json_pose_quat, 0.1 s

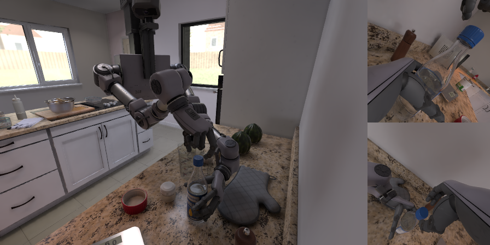R 662 -65 1216, 0 0 -100, 90 45 1, 47, tips 15 16 124, 23 79 125, 5 77 125, -11 40 66, -27 37 59. L 658 -84 1047, -31 -91 -29, -95 32 1, 96, tips 15 12 123, 26 -105 124, 5 -106 125, -16 -106 122, -40 -102 103. Base. Camera 1023 -336 1467, -81 49 -33, 52 85 0
{"right": {"position": [0.662, -0.065, 1.216], "rotation": [0.000, 0.526, 0.850, 0.003], "gripper": 0.047, "thumb": [0.015, 0.016, 0.124], "index": [0.023, 0.079, 0.125], "middle": [0.005, 0.077, 0.125], "ring": [-0.011, 0.040, 0.066], "little": [-0.027, 0.037, 0.059]}, "left": {"position": [0.658, -0.084, 1.047], "rotation": [0.484, 0.471, -0.652, 0.345], "gripper": 0.096, "thumb": [0.015, 0.012, 0.123], "index": [0.026, -0.105, 0.124], "middle": [0.005, -0.106, 0.125], "ring": [-0.016, -0.106, 0.122], "little": [-0.040, -0.102, 0.103]}, "base": [0.000, 0.000, 0.000]}

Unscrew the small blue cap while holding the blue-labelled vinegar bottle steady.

{"right": {"position": [0.663, -0.065, 1.215], "rotation": [0.001, 0.532, 0.847, 0.001], "gripper": 0.046, "index": [0.023, 0.078, 0.125], "ring": [-0.011, 0.041, 0.066]}, "left": {"position": [0.656, -0.086, 1.045]}}
